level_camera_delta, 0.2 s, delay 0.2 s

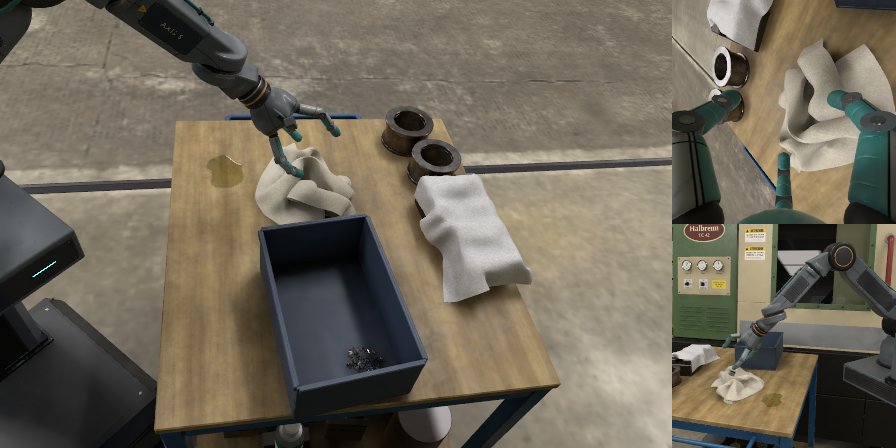R 20 687 801, 66 75 4, -75 66 -5, 108, tips 0 -62 147, 53 31 147, -54 31 147. Camera 1641, 8 75 65, 99 -11 0

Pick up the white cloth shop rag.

R500501504501499500501t500499500i500500500m500500500
